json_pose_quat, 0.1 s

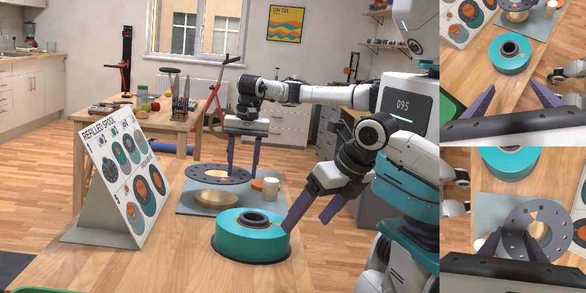R 474 -239 106, 0 0 -100, 96 -29 0, 59. L 439 172 133, 20 -46 -87, -92 -39 0, 100. Camera 830 999 500, -22 -95 -24, -98 20 9
{"right": {"position": [0.474, -0.239, 0.106], "rotation": [0.002, -0.802, -0.597, 0.000], "gripper": 0.059}, "left": {"position": [0.439, 0.172, 0.133], "rotation": [0.141, 0.805, -0.535, 0.217], "gripper": 0.100}}

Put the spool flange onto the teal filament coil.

{"right": {"position": [0.474, -0.239, 0.108], "rotation": [0.001, -0.802, -0.597, 0.000], "gripper": 0.054}}
